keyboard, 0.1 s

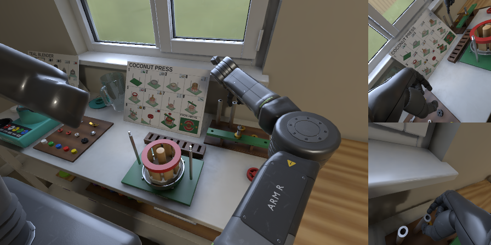R 204 399 603, -6 96 26, 94 -3 33, 13, tips 15 26 124, 15 66 126, 6 44 74, -10 40 66, -21 39 60. L -414 334 471, 0 100 0, -71 0 -71, 14, tips 15 -26 124, 15 -67 126, 7 -43 74, -10 -40 66, -22 -39 59. Base. Camera 1288, -2 64 77, 100 4 0

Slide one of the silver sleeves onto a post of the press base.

R> f1 x5 thumb 0 1 0 index 0 -1 0
